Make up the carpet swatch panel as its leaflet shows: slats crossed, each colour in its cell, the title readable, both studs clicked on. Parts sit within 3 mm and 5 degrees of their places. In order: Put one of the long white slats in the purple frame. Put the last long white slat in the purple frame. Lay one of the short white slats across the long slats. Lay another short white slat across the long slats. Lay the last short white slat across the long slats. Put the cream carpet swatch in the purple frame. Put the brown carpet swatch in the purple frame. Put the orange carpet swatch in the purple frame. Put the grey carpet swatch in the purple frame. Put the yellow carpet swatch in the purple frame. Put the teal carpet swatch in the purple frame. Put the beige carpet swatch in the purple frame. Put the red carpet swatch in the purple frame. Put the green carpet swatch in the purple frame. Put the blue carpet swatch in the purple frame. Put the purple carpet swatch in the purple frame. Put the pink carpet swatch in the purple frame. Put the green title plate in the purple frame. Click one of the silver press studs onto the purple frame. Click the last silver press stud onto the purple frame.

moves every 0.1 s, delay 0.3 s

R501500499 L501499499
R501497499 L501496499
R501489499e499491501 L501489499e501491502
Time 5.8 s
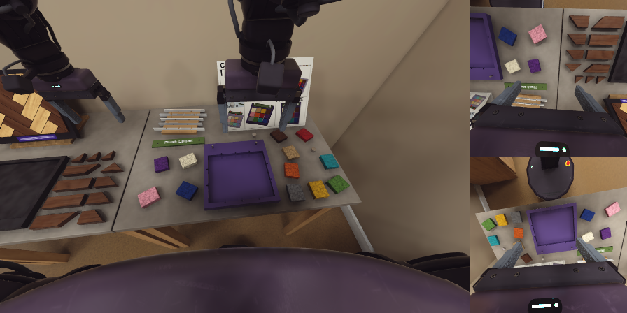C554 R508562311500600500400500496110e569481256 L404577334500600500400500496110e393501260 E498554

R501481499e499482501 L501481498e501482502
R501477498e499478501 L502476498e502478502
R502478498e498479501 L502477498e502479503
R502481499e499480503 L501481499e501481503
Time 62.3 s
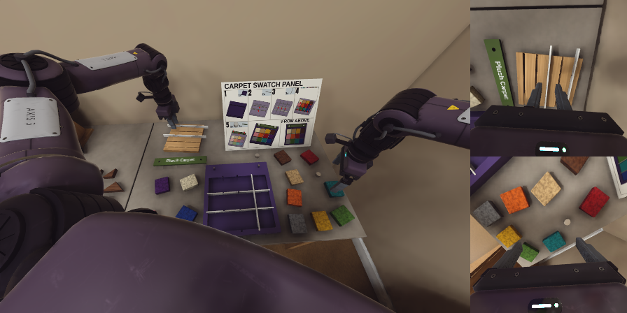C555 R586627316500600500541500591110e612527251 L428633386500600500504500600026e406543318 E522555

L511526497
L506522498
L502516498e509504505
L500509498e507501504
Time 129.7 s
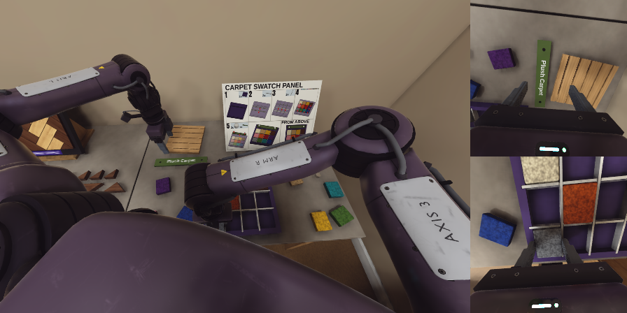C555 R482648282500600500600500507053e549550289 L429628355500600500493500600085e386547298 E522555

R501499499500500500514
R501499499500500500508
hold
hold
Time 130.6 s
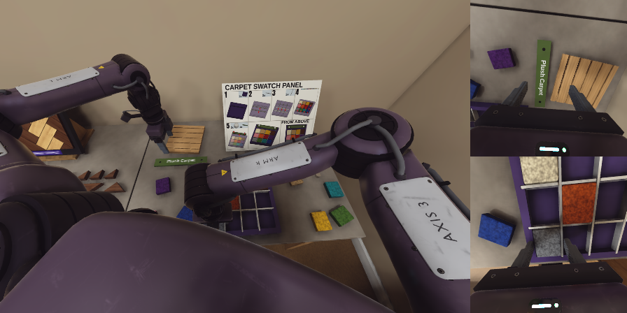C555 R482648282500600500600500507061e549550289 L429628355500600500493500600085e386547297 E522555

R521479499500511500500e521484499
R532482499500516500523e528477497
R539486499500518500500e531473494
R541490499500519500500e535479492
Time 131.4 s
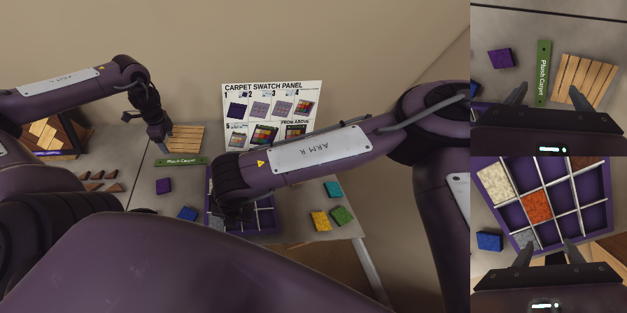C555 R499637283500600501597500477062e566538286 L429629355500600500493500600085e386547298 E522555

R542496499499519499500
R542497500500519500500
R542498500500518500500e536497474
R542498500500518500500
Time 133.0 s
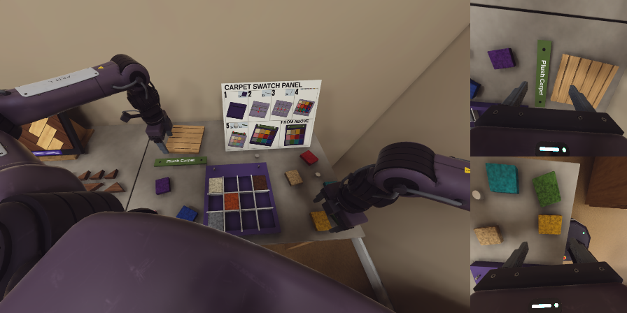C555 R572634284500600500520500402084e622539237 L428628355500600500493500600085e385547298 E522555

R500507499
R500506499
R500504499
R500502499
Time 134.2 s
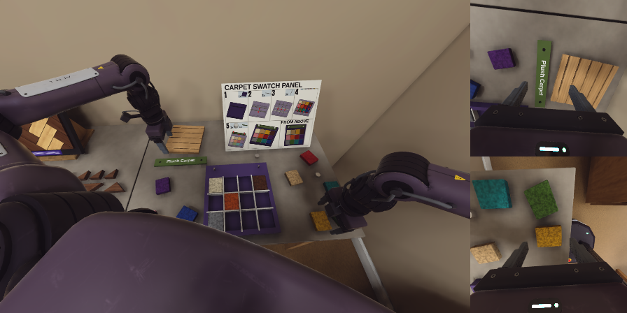C555 R576643284500600500512500401084e623543237 L428628355500600500493500600085e385547297 E522555

R500507499
hold
hold
R501499499500501500467
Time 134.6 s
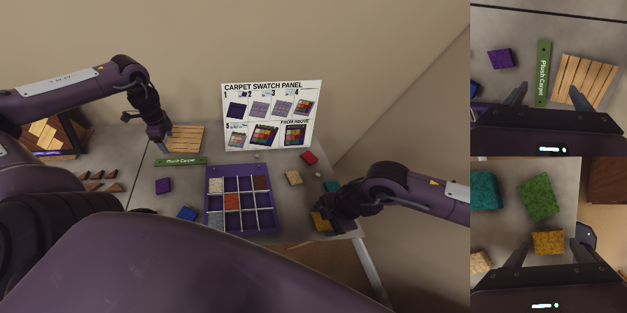C555 R576652284500600500512500401084e623547239 L428628355500600500493500600085e385547297 E522555

hold
hold
hold
hold
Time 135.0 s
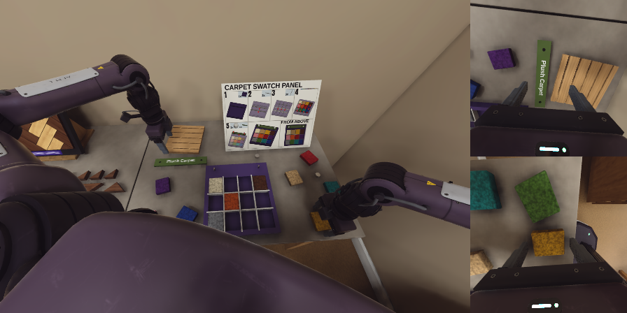C555 R576652284500600500511500401084e623548239 L428628355500600500493500600085e385547297 E522555

hold
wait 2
R499490499
R495480501e498487503
R481475509501500500500
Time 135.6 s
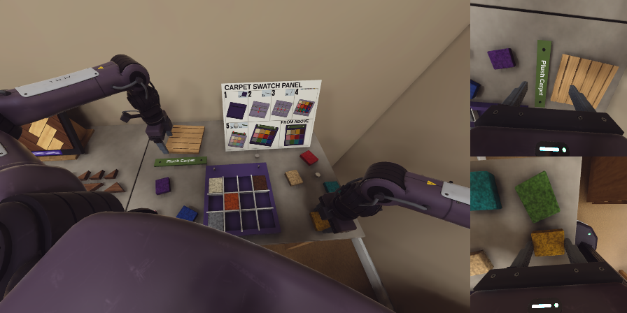C555 R576652284500600500511500401063e623548239 L428628355500600500493500600085e385547297 E522555

R466475517501500499500
R458480522501501498500
R454486524502501499500
R452490524502501499500e466495546
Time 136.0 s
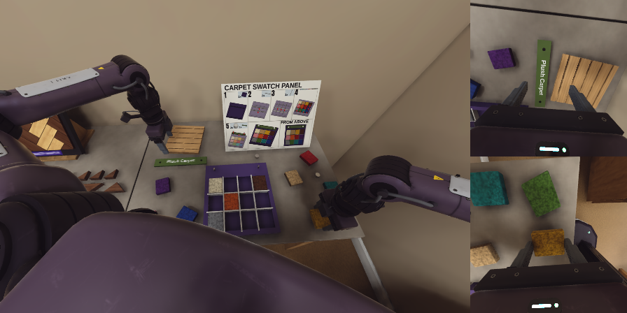C555 R572645286500600501511501401063e621544242 L428629355500600501493499600085e385547298 E522555

R453492523e461497544
R453494523502500499500e456491540
R452496524502501499500e453488536
R453496524502501499500e452494531
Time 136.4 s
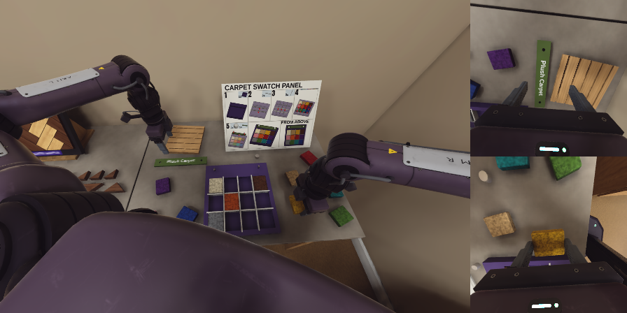C555 R552639297503600503509502400063e609541261 L428629355500600500493500600085e385547297 E522555

R453498524502501499500e454498526
R454500523e449495522
R457501521502500499500e450495517
R466503517e461503512
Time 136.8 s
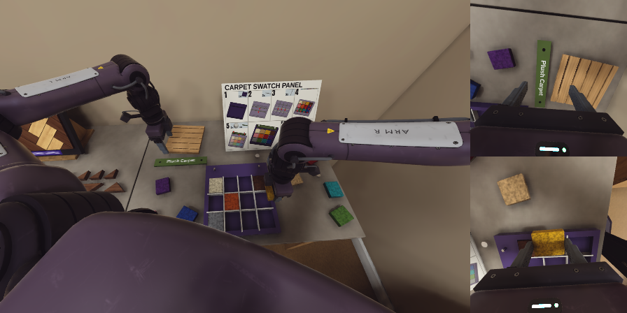C555 R531636308505600505508504400063e589537278 L428628355500600500493500600085e385547297 E522555

R476506512502501500500e473508508
R489508505
R499509501
R501508499
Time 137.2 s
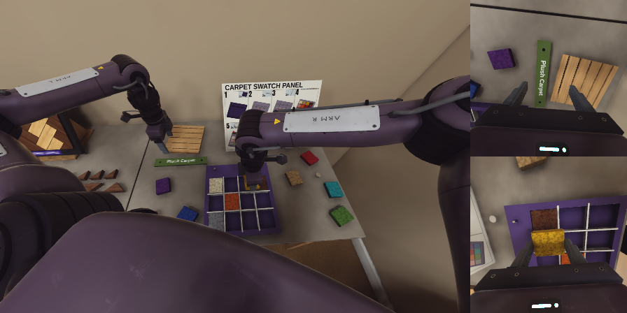C555 R513637318507600507508506400063e569536285 L429629355500600500493500600085e386547297 E522555

R501506499
R501504499
R500502498
R500501498
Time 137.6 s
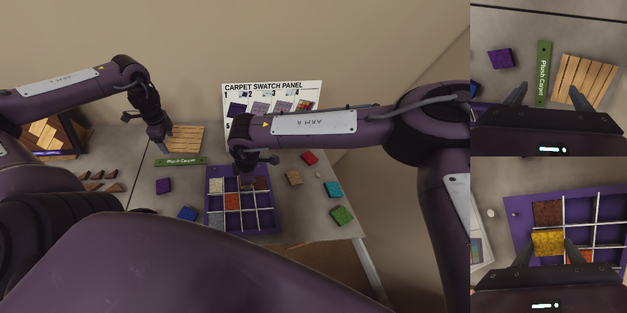C555 R510641319507599508507507400063e565539287 L429629355500600500493500600085e386547297 E522555

hold
hold
hold
R501500499
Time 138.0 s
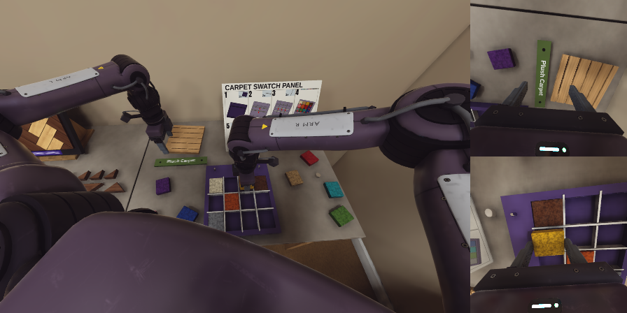C555 R509643319507599508507507401063e565540287 L429629355500600500493500600085e386547297 E522555

R501503498499500500500
R500504498
R500503498
R499501498
R498500496
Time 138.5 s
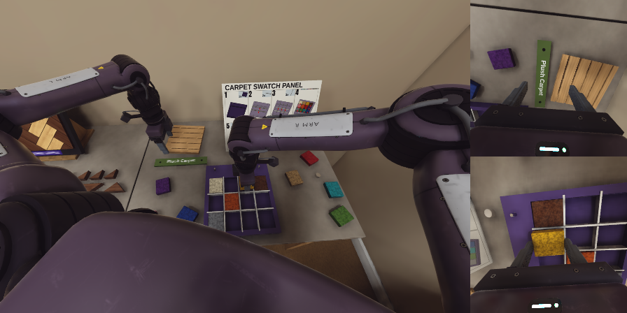C555 R510644319507600507507507400063e565541287 L429629355500600500493500600085e386547297 E522555

R498500496
R500502497
R500504498499500501500
R501506499497500502500
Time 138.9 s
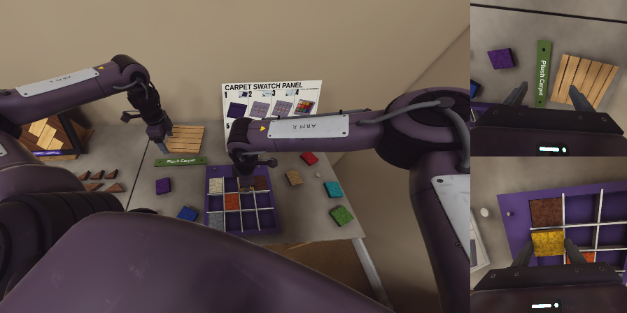C555 R509645319507600507507506400063e564541287 L429629355500600500493500600085e386547297 E522555

R501508499497500503500
R502509499497500503500
R502510499498500503500
R502510499499500502500
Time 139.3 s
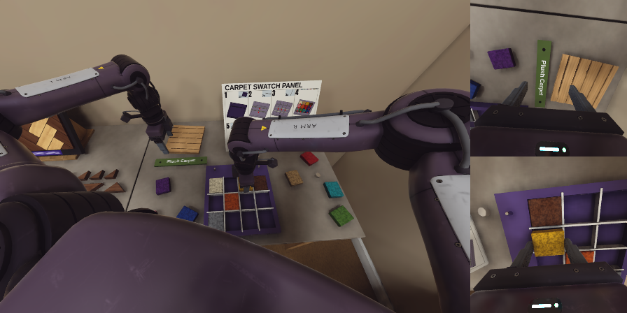C555 R509645319505600504507504400063e565542287 L429629355500600500493500600085e386547297 E522555

hold
hold
hold
R500499499
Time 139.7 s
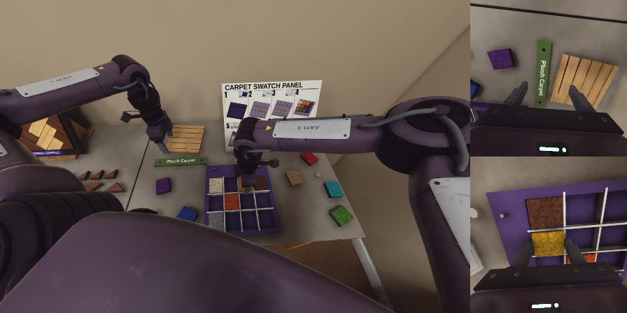C555 R509648319501600500507500400063e567545287 L429629355500600500493500600085e386547297 E522555

R500499499499500500514
R500499499500500500507
hold
R501499498500500500500
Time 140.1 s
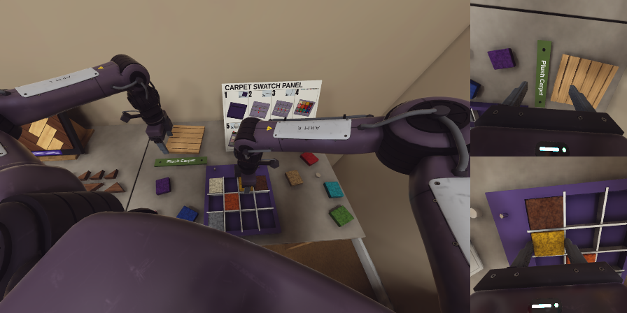C555 R509648319500600500507500400063e567545287 L429628355500600500493500600085e386547297 E522555

hold
hold
R501496499
R501488499
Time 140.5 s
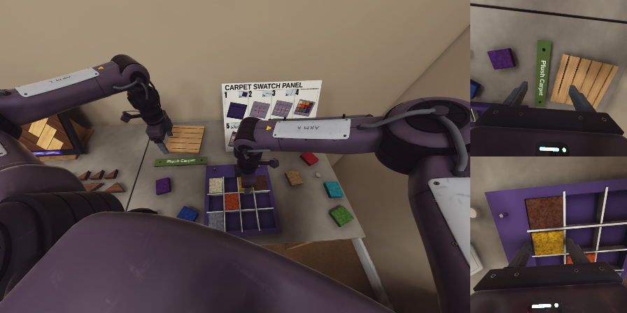C555 R509648319500600500507500400070e567545287 L429629355500600500493500600085e386547297 E522555

R508481498
R523477498
R538479497500500500514e528481489
R546484497500499500500
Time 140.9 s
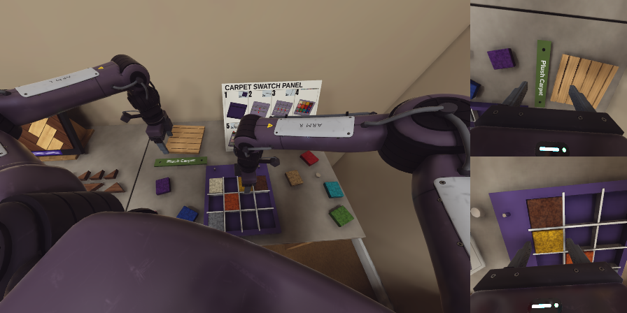C555 R509645319500600500507500400070e567544287 L429629355500600500493500600085e386547297 E522555

R549489497
R550492496
R550493496
R550494497
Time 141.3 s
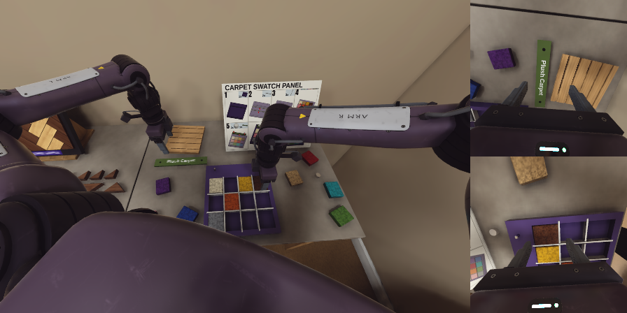C555 R526637318500600500508500400071e580536282 L429629355500600500493500600085e386547297 E522555

R551496497e527493478
R551497496500499500500e524494478
R550497496e522496478
R550498496e520498479
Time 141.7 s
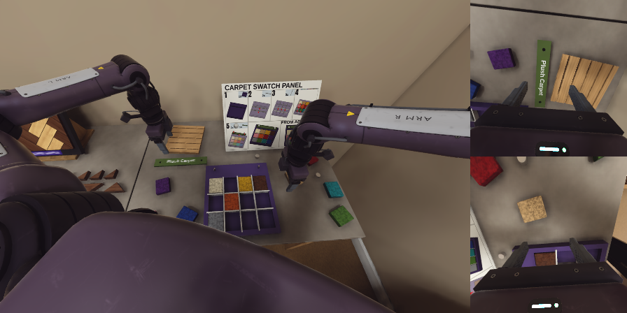C555 R548634317500600500508500400084e595533272 L428629355500600500493500600085e385547297 E522555

R551499497e518500480
R551500497
R549500497e517508481
R547501496500499500500e514510484
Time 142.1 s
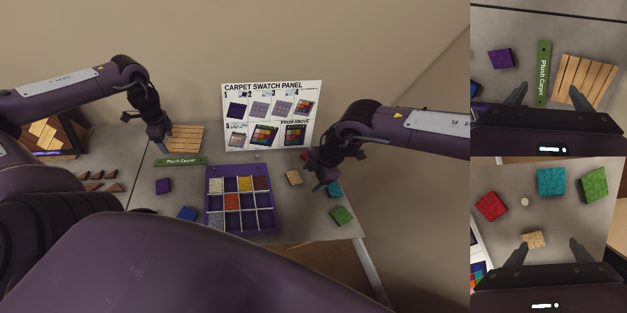C555 R571634316500600500509500400084e606531262 L428629355500600500493500600085e385547297 E522555

R542503496
R532504497
R520506498
R509508499
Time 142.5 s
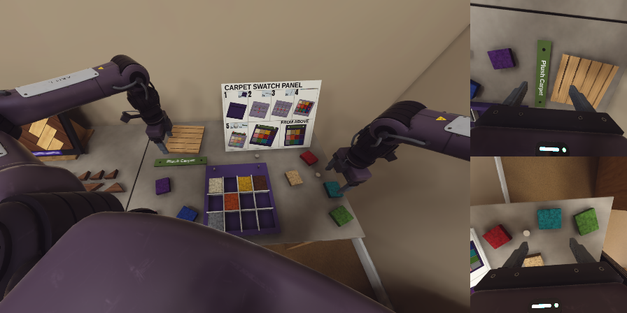C555 R592634315500600499510499400084e614533252 L428629355500600500493500600085e385547297 E522555

R502508499e501510503
R499507499e501511503
R500506498e501509502
R500504499
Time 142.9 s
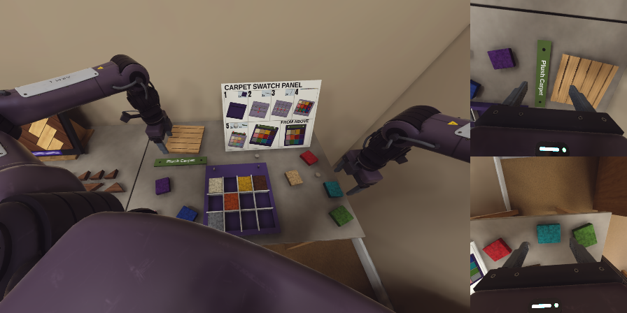C555 R599637315500600499510499400084e616535250 L428628355500600500493500600085e385547297 E522555

hold
R500500499
hold
hold
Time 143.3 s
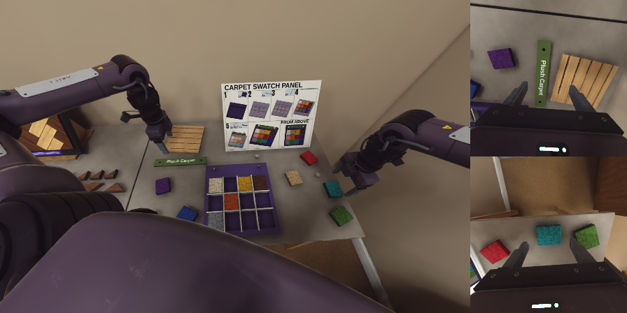C555 R599640315500600500510500400084e616539250 L428629355500600500493500600085e385547297 E522555

R500507498500501500500
R499514498
R499521498500501500500
R500524498501502500500
R500520498
R500513499
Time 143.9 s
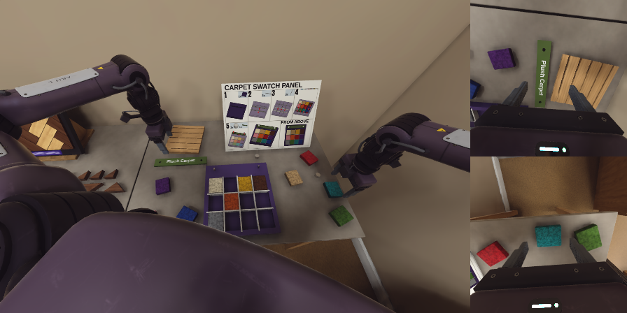C555 R599642315500600499509499400084e616540251 L428629355500600500493500600085e385547297 E522555

R501506499500500500500
hold
hold
R500500498500500500467
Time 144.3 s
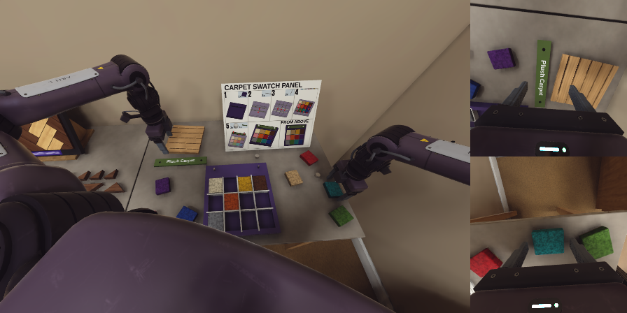C555 R598652315500600500507500400084e616545252 L428629355500600500493500600085e385547297 E522555

hold
hold
R500499499
hold
hold
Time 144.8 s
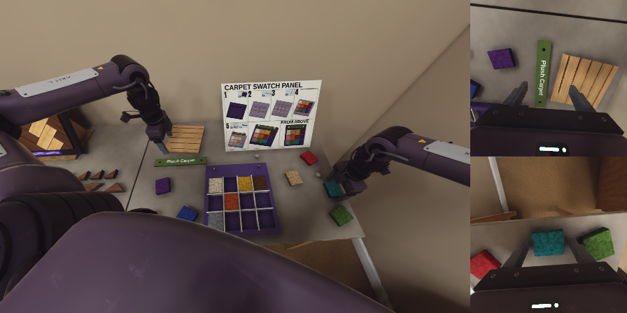C555 R599652314500600500507500400079e616545253 L428629355500600500493500600085e385547297 E522555

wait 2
R499491499
R496482497
R483477492
R468477487499500499500e496487503
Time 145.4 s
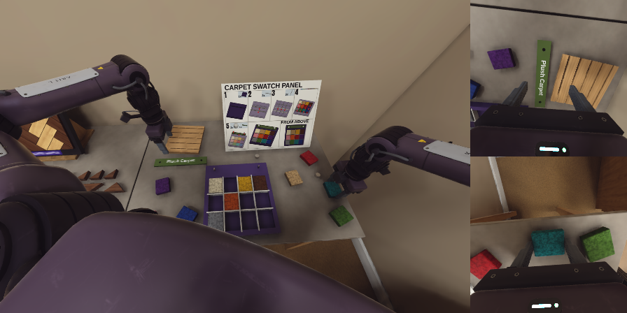C555 R599652315500600500507500400063e616545253 L428629355500600500493500600085e385547297 E522555

R459481484
R454486483499500499500
R453490483499500499500
R453493483498500499500
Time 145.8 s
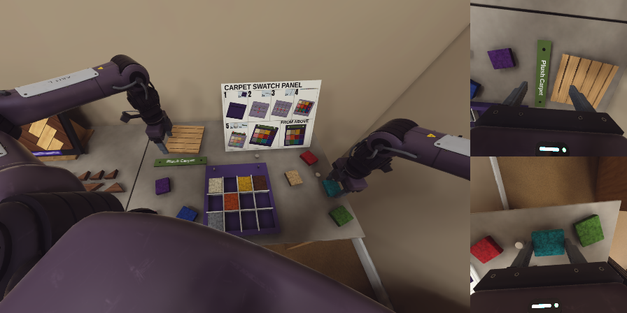C555 R591643312501600500507500400063e616540251 L428628355500600500493500600085e385547297 E522555

R453495482
R452495482499500499500e483498522
R452495482499500499500e476494526
R452496482499500499500e471488527
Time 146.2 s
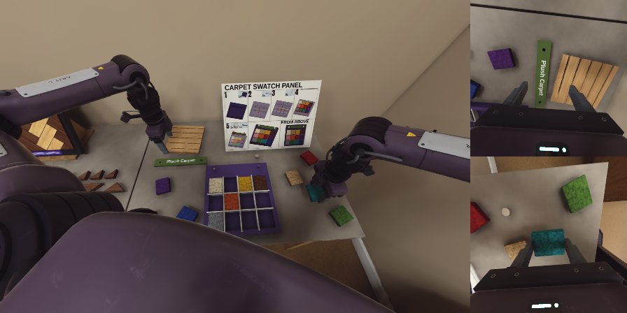C555 R570639305503600498507498400063e613539256 L428629355500600500493500600085e385547297 E522555

R453497482499500499500e468491527
R453498482e468499526
R452499482499500500500e464497525
R453500482498500500500e457493524
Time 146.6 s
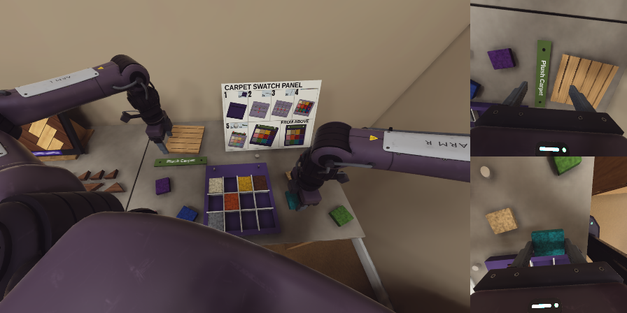C555 R549637297505600496506496400063e603536267 L428629355500600500493500600085e385547297 E522555

R455501483499500499500e459497521
R458502484
R466504486499500500500
R477506490499500500500
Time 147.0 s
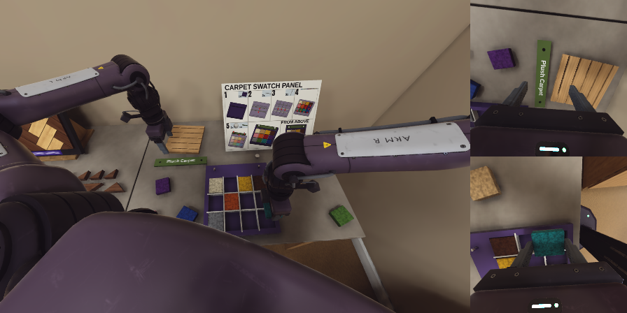C555 R527637290506600494506494400063e586533278 L428629355500600500493500600085e385547297 E522555

R489508494
R497509498
R501508499
R501506499
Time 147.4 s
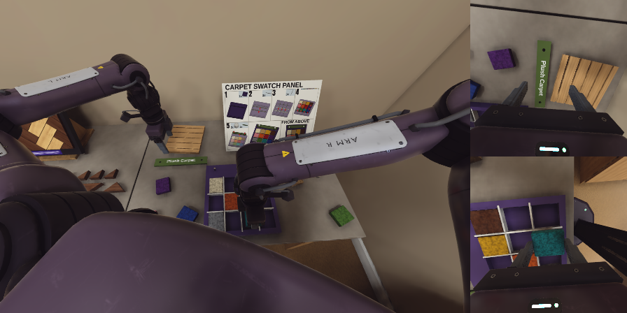C555 R513638284508599493506493400063e573536284 L429628355500600500493500600085e386547297 E522555

R500504499
R500502499
R501501499
hold
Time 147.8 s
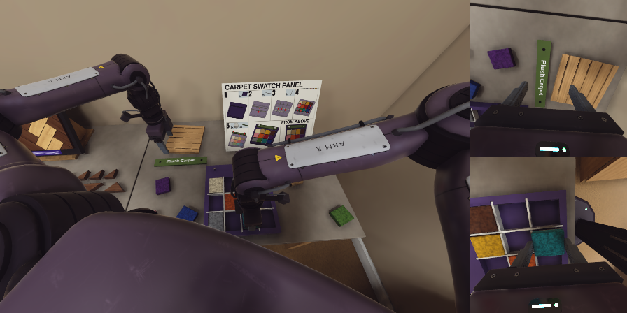C555 R511642284507599493506492400063e571538285 L429628355500600500493500600085e386547297 E522555

hold
hold
R501500499
R501503499
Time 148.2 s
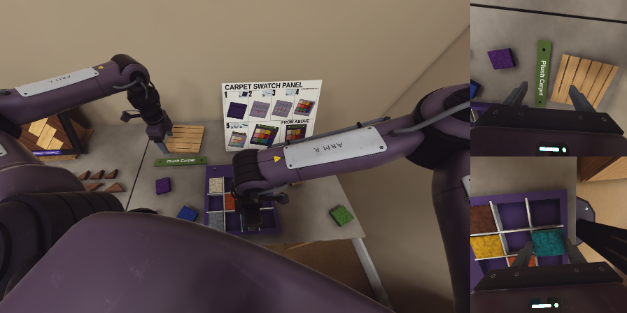C555 R511643284507599493506493400063e571539285 L429628355500600500493500600085e386547297 E522555

R501504499
R500503499
R499502499
R498501500
R498501501501500500500
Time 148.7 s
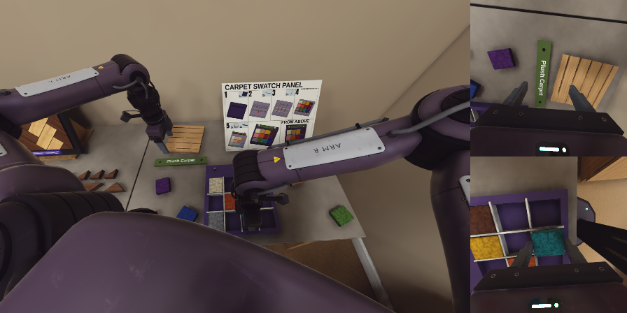C555 R512644284508599493506493400063e571540286 L429628355500600500493500600085e386547297 E522555

R499502500
R500503499501500501500
R501504499503500503500
R501504498504500504500
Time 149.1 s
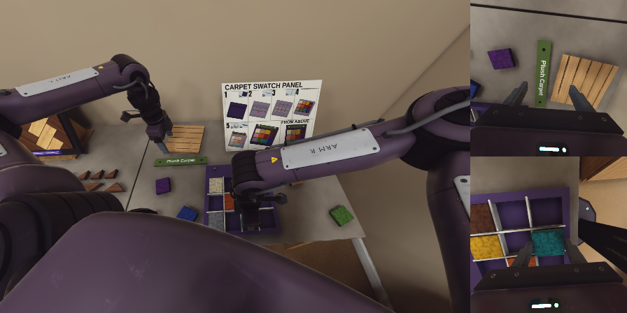C555 R511645285508599494506493400063e570540286 L429628355500600500493500600085e386547297 E522555

R502504498503500504500
R502504498503500503500
R501503498502500502500
R500501498
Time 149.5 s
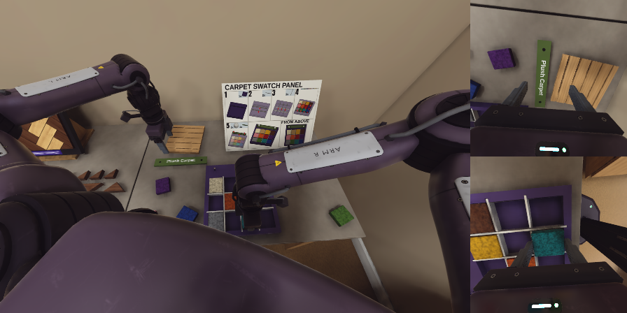C555 R511647285504600497507497400063e572541286 L429628355500600500493500600085e386547297 E522555

hold
hold
R501500499500500501514
R501500499500500501507
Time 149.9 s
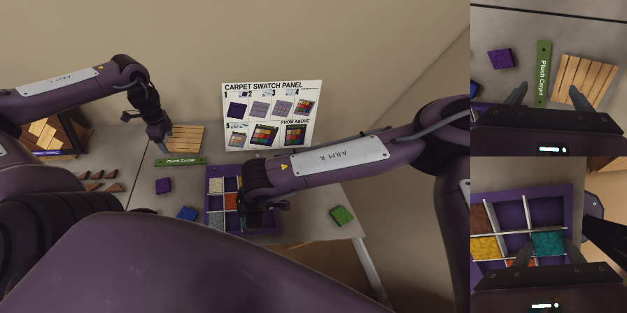C555 R511648284501600500507500400063e575542285 L429628355500600500493500600085e386547297 E522555

hold
hold
hold
R500494499
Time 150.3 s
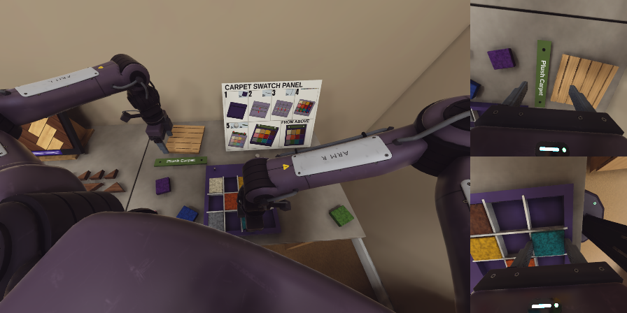C555 R511648285500600500507500400064e575542285 L429628355500600500493500600085e386547297 E522555

R501486499
R508479505501499500500e507482494
R519476515501497500514
R528478523500496500500
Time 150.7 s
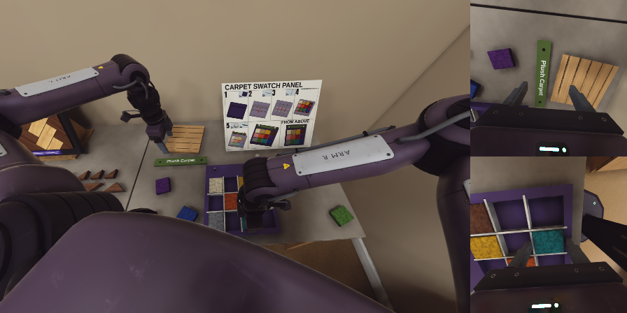C555 R511646285500600500507500400070e576542285 L429628355500600500493500600085e386547297 E522555

R534483528499497500500
R537489530500497500500
R538492531500496500500
R538494531500496500500e515491488
